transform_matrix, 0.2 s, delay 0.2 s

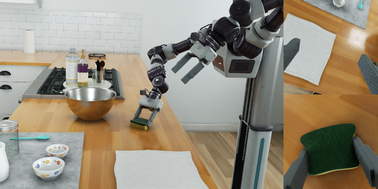R 496 68 928, 46 53 -72, 76 -65 0, 70. L 403 414 1250, 68 0 -73, 12 -99 11, 104. Camera 681 1613 1510, -11 -96 -27, -99 10 5
right matrix: 0.467 0.757 0.456 0.496 0.543 -0.653 0.528 0.068 0.697 0.001 -0.717 0.928; gripper: 0.070
left matrix: 0.722 0.122 0.681 0.403 0.167 -0.986 -0.001 0.414 0.671 0.114 -0.733 1.250; gripper: 0.104

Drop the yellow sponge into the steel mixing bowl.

right matrix: 0.486 0.735 0.473 0.503 0.527 -0.678 0.512 0.064 0.697 0.000 -0.717 0.943; gripper: 0.069
left matrix: 0.722 0.121 0.681 0.404 0.166 -0.986 0.000 0.414 0.672 0.113 -0.732 1.250
